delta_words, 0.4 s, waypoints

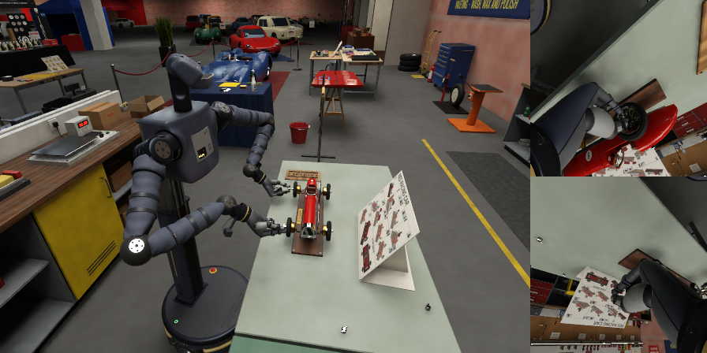R 44 693 828, 99 0 -15, 4 96 26, 0, tips 14 38 124, 19 49 125, 6 43 71, -10 40 63, -21 39 57. L 96 821 1311, 98 1 -17, 1 -100 0, 4, tips 15 -34 125, 16 -60 126, 6 -45 64, -10 -42 58, -22 -41 52. Base. Camera 892, -1 49 87, 100 3 0

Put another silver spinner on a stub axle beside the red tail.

R right 0t501504499i500501500m500500500r500500500l500500500 L right 7 up 1 near 1 tipaway 0 close 4t501493498i501507498m500500500r500501500l501501501 B500500500
